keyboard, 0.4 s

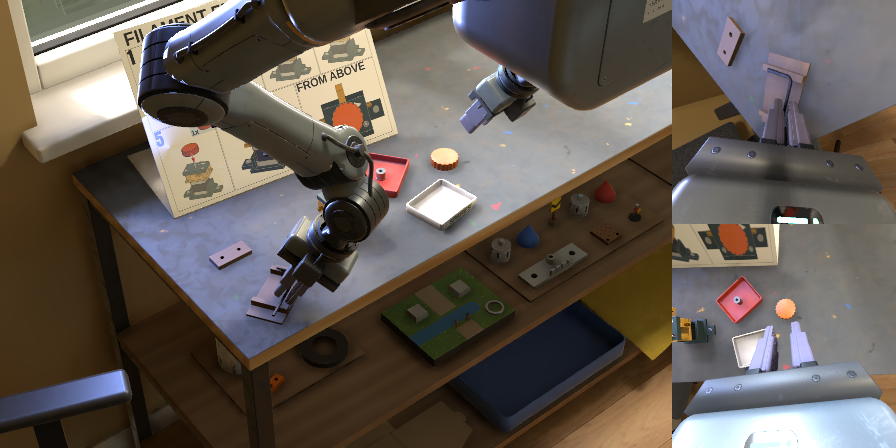R 199 1023 1424, -36 84 40, 74 0 67, 22. L -91 1125 1154, -47 87 17, 81 50 -30, 8. Base. Camera 1148, -1 66 76, 100 2 0

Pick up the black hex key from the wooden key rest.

L> a1 f2 x8
